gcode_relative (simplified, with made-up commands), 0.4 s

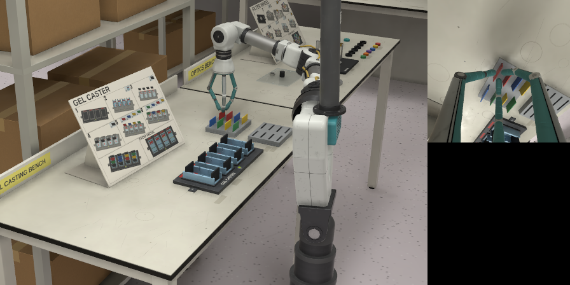R 464 -667 958, -1 0 -100, -98 20 1, 15, tips 0 -14 199, 12 7 199, -12 7 199. Base. Camera -172 1802 1953, 24 -88 -41, -96 -27 1

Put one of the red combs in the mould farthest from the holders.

G91 G1 X0.3 Y0.1 Z-10.3 A0.0 B0.0 C0.0 S15.2
